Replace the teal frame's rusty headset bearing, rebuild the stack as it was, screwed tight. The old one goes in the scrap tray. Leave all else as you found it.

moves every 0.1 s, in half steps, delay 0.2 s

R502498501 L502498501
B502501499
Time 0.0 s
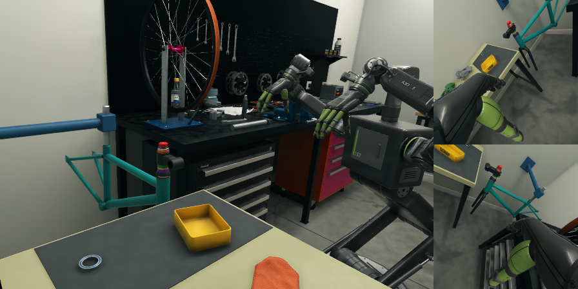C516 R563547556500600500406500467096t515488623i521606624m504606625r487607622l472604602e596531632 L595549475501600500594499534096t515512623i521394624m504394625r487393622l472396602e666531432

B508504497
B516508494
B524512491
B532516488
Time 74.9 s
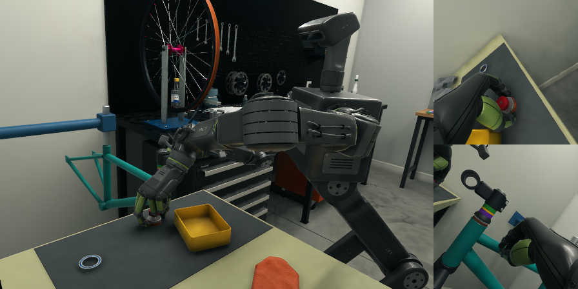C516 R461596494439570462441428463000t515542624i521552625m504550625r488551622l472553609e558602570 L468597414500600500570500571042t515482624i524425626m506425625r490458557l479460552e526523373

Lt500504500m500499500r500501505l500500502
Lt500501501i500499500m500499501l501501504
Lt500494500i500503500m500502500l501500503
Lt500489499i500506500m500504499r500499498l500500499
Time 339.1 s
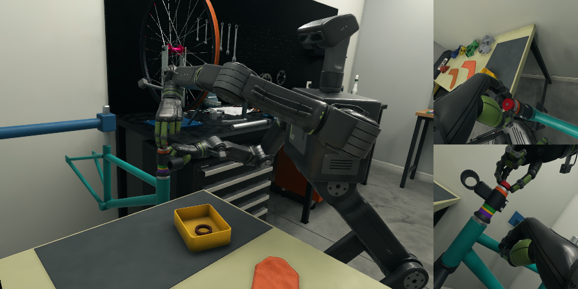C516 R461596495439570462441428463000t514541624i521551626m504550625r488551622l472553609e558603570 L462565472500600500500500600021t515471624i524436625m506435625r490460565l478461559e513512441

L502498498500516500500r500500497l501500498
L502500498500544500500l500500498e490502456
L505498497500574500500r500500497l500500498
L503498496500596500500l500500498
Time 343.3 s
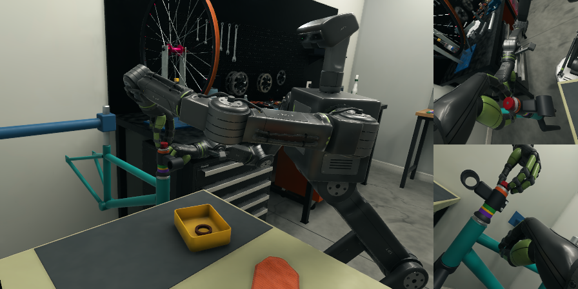C516 R461596494439570462441428463000t514541624i521551626m504550625r488551622l472553609e558602570 L462565471499600499483499401032t515477625i523429625m506430625r490460565l479461559e511529398

L504496501502410500500
L502498500502414498500
L502500500502416498500
L502498500502416500500e512440514
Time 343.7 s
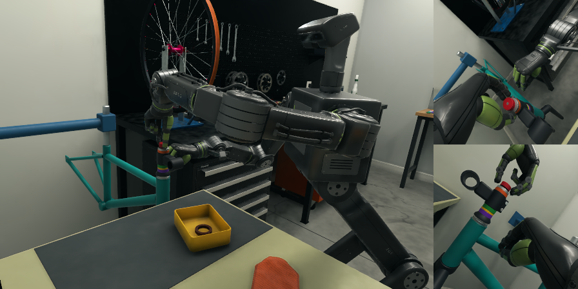C516 R461595494439570462441428463000t514541624i521551626m504550625r488551622l472553609e558602570 L462565471500600499550499414032t515477625i523429625m506430625r490460566l478461559e517519388

L504498501502416500500e504452527
L504498501500406500500e488484541
L502496500500394500500
L500496502502388500500
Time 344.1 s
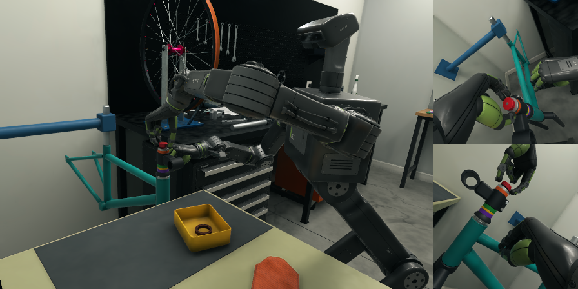C516 R461596494439570462441428463000t514541624i521551626m504550625r488551622l472553609e558602570 L463565471500600500591500459032t515477625i523429625m506430625r490459566l478461559e517510393

L500496502502386500500
L502498500500386500500e483488607
L502498500500386500500
L502498500500388500500
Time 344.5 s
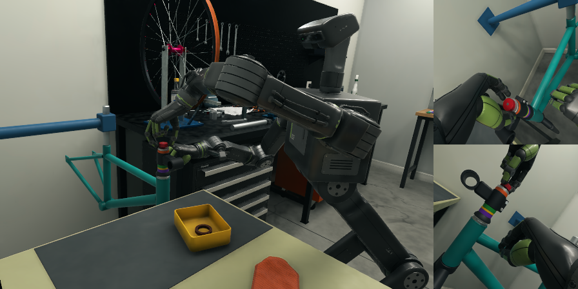C516 R461596494439570462441428463000t514541624i521551626m504550625r488551622l472553609e558602570 L462565472500600501592500539032t515477625i523429625m506430625r490459566l478461559e513507412

L502500500500388498500e488546599
L504500499500396498500e497538592
L504502499500410498500e512512589
L502498498500444500500e515494563
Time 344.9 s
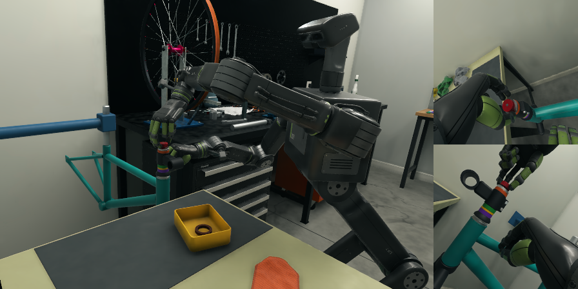C516 R461596495439570462441428463000t514541624i521551626m504550625r488551622l472553609e558602570 L462565472500600500534500594032t515477625i523429625m506430625r490459566l478461559e511513433

L502496498502478502500
hold
L503498496
hold
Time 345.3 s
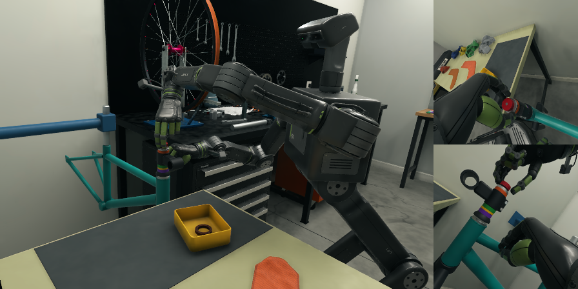C516 R461596495439570462441428463000t514541624i521551626m504550625r488551622l472553609e558602570 L462565472500600500499500600032t515477625i523429625m506430625r490459566l478461559e513512441

hold
hold
L504498499
hold
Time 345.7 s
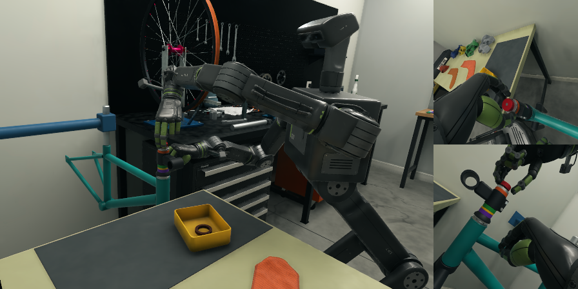C516 R461596495439570462441428463000t514541624i521551626m504550625r488551622l472553609e558602570 L462565472500600500500500600032t515477625i523429625m506430625r490459566l478461559e513512441

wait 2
Lt500494500i500508500m500505500
Li500509500
Lt500494500i500504500m500505500
Lt500495500i500499500m500505500
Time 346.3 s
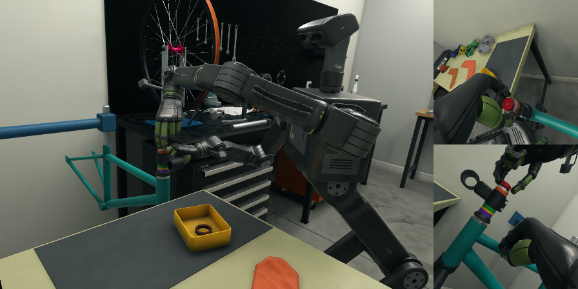C516 R461596495439570462441428463000t514541624i521551626m504550625r488551622l472553609e558602570 L462565472500600500500500600026t515474625i523433625m506432625r490459566l478461559e513512441

Lt500492498i500504499m500504499r500500499
Lt501483494i499509497m499508496r500500497l501499498
Li499509498
Lt501481493i499509497m499509496r500500497l501499497
L502498498500510500500m500508497r500500497
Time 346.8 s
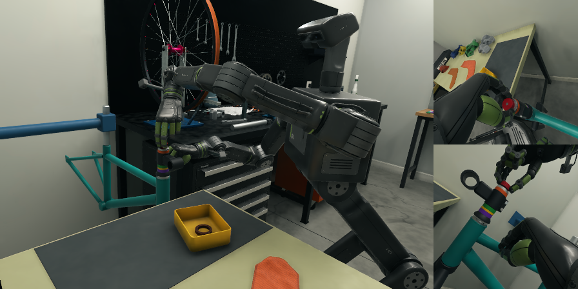C516 R461596495439570462441428463000t514541624i521551626m504550625r488551622l472553609e558602570 L462565472500600500500500600019t515470624i524436625m506435625r490459565l479461558e513512441

L505498497500536500500r500500497l500500498e491502466
L503498496500564500500r500500497l500500498e487504437
L503498496500588500500i498510497m500509496r500500497l500500498e488502417
L503498496500602500500l500499498
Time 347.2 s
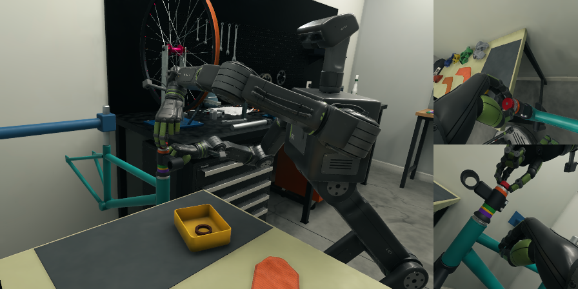C516 R461596495439570462441428463000t514541624i521551626m504550625r488551622l472553609e558603570 L462565472500600500525500597018t516470624i524436625m506436625r490460561l479460555e512512433

L503498496500608500500t502481494r500499497l500499498
L503496496498610500500t502478492i498510497m500509496l500499498
L503496496498610500500t502475491i498512497m500511496l500499498
L503498496500610500500t502474490i498512496r500499498
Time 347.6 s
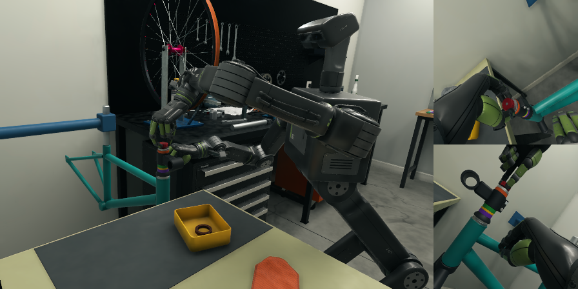C516 R461596494439570462441428463000t514541624i521551626m504550625r488551622l472553609e558602570 L463565472500600500586500550019t516470624i524437625m506436624r490459558l478459552e512511413

L503498496500610500500i498513496e519526406
L502498498500608500500m499511495r499499499
L502498498500600500500
L502496498502594498500
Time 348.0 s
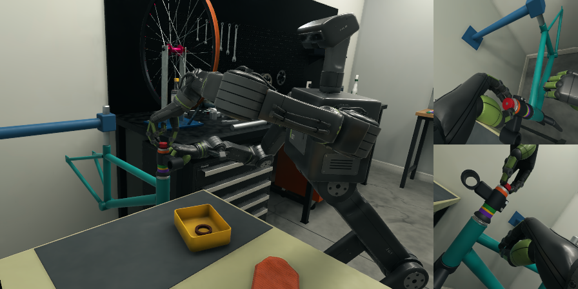C516 R461596494439570462441428463000t514541624i521551626m504550625r488551622l472553609e558602570 L463565472500600499596500472018t516469624i524436625m506436625r490458556l478458551e515516393

L500496498500588498500e501536480
L500496498500582500500
L502496500502552500500
L502496500502520500500t500477492i498512496m500510496r500499500
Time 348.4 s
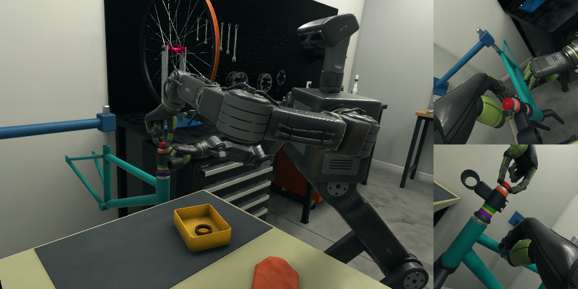C516 R461595494439570462441428463000t514541624i521551626m504550625r488551622l472553609e558602570 L463565471500600499565499424018t516469624i524436625m505436625r490458556l478458551e516522388

Lt500480493i498511496m501509496
Lt499482494i499510497m501508497
Lt500479492i499511496m500509496
Lt500476491i498513496m499511496
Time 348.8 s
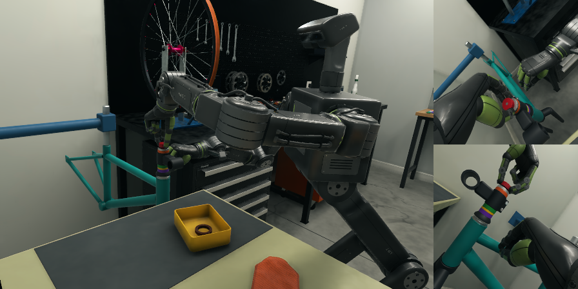C516 R461596494439570462441428463000t514541624i521551626m504550625r488551622l472553609e558602570 L463565471500600500552500414018t516470624i523436625m506436625r490457556l478458551e516526388

Lt501474490m499511495
L502494500
Lt500481494i499510497m501508497
Lt500483494i499509497m501507497
hold
Lt500479493i498510497m500509496
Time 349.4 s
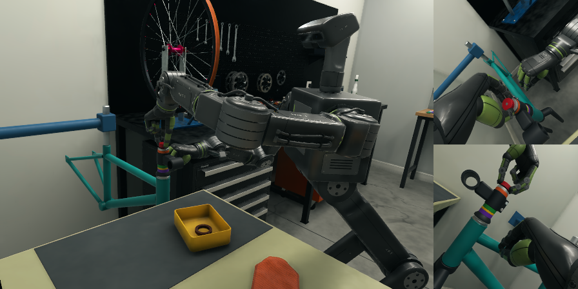C516 R461596494439570462441428463000t514541624i521551626m504550625r488551622l472553609e558602570 L463565471500600500552500414018t515470624i524436625m506436625r490457556l478458551e516526388

L502494498500506500500t501475491i498512496m499511495
L502494498500518500500t501474490i498513495
L502494500500530500500
L500494500500542500500
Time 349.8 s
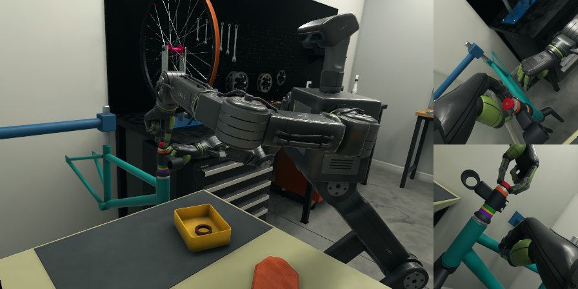C516 R461596494439570462441428463000t514541624i521551626m504550625r488551622l472553609e558602570 L463565471500600500549500413018t515469624i524436625m506436625r490457556l478458551e515527388

L502494500500546500500m500511495
L502494500500542502500e488508525
L502494500500532502500
L502494500500518500500
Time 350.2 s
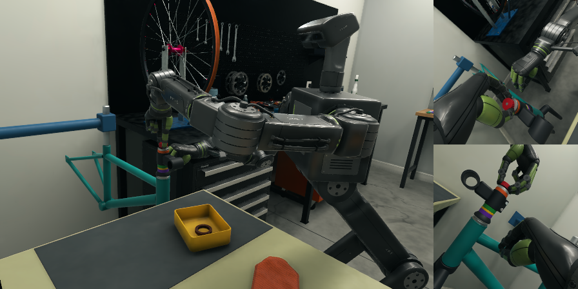C516 R461596494439570462441428463000t514541624i521551626m504550625r488551622l472553609e558602570 L463565471500600500521500402018t516469624i524436625m506436625r490457556l478458551e513530393

hold
hold
L502494500500512500500
L502494500500526500500
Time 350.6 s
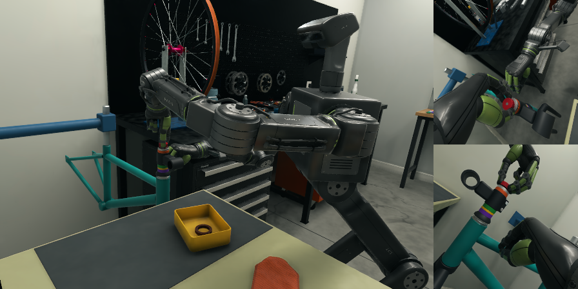C516 R461596494439570462441428463000t514541624i521551626m504550625r488551622l472553609e558602570 L462565471500600500510500401018t516469624i524436625m506436625r490457556l478458551e513531394

L502494500500538500500
L502494500500544502500
L502494500500544502500
L502494500500538500500
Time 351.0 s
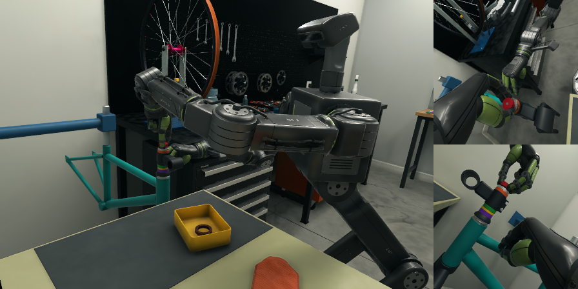C516 R461596494439570462441428463000t514541624i521551626m504550625r488551622l472553609e558602570 L462565471500600500490500401018t517469624i524436625m506436625r490457556l478458551e510532400

L504494501500524500500t497475490i498514495
hold
L504494499
hold
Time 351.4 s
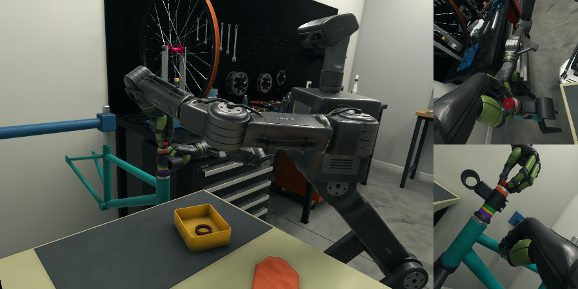C516 R461596494439570462441428463000t514541624i521551626m504550625r488551622l472553609e558602570 L462565471500600500468500405018t519470624i523436625m506437624r490457556l478458551e509532406

L504494499500502500500t495475490
L502494498500512500500
L502494498500522500500
L502494498500528500500
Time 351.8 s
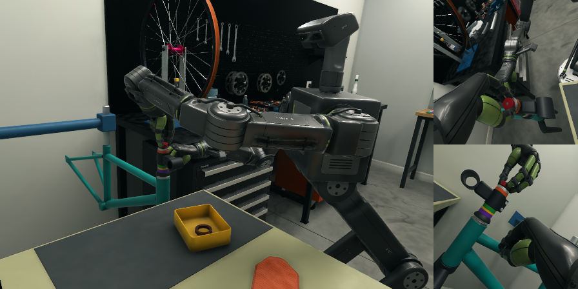C516 R461596494439570462441428463000t514541624i521551626m504550625r488551622l472553609e558602570 L462565471500600500465500406018t518469624i523436625m506437625r490457556l478458551e509532407

L502494500498528500500t494475490
L502494498498518500500
L504494499500508500500
hold
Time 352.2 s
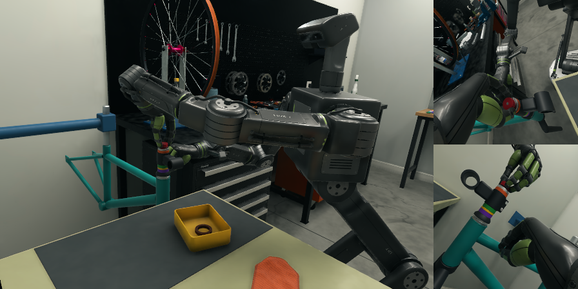C516 R461596495439570462441428463000t514541624i521551626m504550625r488551622l472553609e558602570 L462565471500600500450500414018t518469624i523436625m506437625r490457556l478458551e508531414

hold
L502494498500512502500t493475490
L502494498500522502500
L502494498500528500500
L502494498500530500500t492475490i498515495m501509496
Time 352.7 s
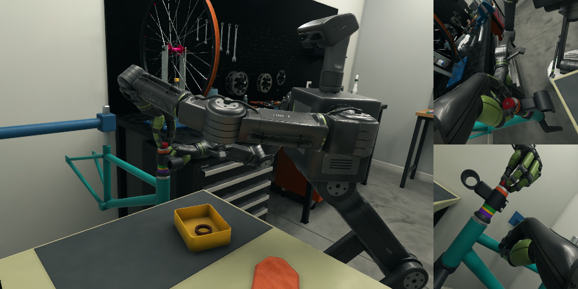C516 R461596494439570462441428463000t514541624i521551626m504550625r488551622l472553609e558602570 L462565471500600500445500417018t518469624i523435625m506437625r490457556l478458551e507530417

L502494498500520500500
hold
Lt490476490
hold
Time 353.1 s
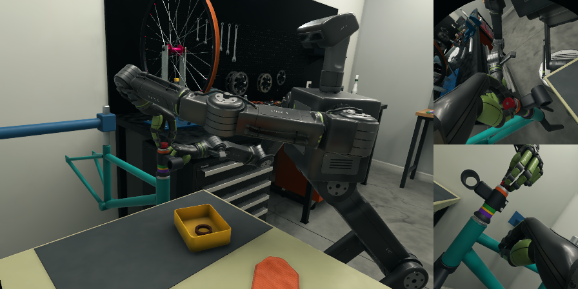C516 R461596495439570462441428463000t514541624i521551626m504550625r488551622l472553609e558602570 L462565472501600500433501426018t518469624i523435625m506437625r490457556l478458551e507529424

Lt493477491i498514495
Lt495489496i499507498m500505498
Lt500501500i500499500m500499500
Lt500502500i500498500m500498500
Lt499504500i500496500m500496500
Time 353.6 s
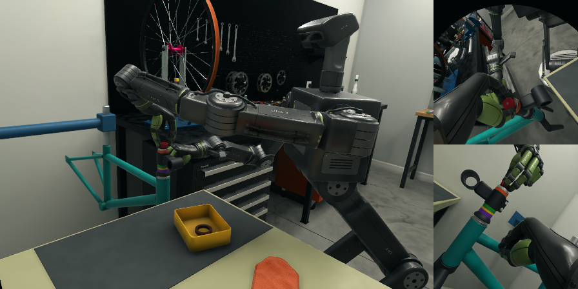C516 R461596495439570462441428463000t514541624i521551626m504550625r488551622l472553609e558602570 L462565472500600501432501426020t519470624i523434625m506436625r490457556l478458551e507529424

Lt499504500i500496500m500496500
Lt500503500i500497500
Lt499503500i501500500m500498500r500502503l501502502
Lt498502500i500501500m500499500r500503504l501503503
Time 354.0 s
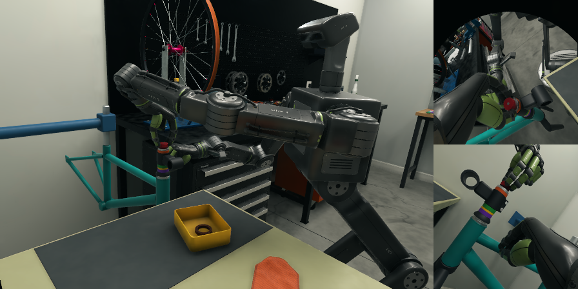C516 R461596495439570462441428463000t514541624i521551626m504550625r488551622l472553609e558602570 L462564471500600500432500427029t518475624i523430625m506431625r490457556l478458551e507528424

L502500498500484502500m500499500r500502506l500502505e501498468
L504498499500456500500t498501500r500500504
L505498495500428500500i500499500r500500503l501500503
L505498495502410500500r500500502l501500502
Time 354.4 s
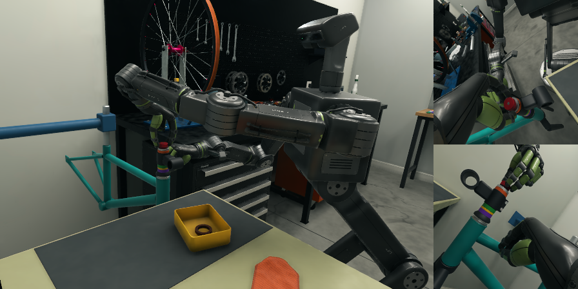C516 R461596495439570462441428463000t514541624i521551626m504550625r488551622l472553609e558602570 L462565472500600499443499418031t516476624i523430625m506430625r490460562l478461556e508529417

L505498497502402500500t499500500r500500502
L504496501502400500500r500500502l500500502e529484411
L504496503504402501500r500500502e531464428
L506498501504408501500
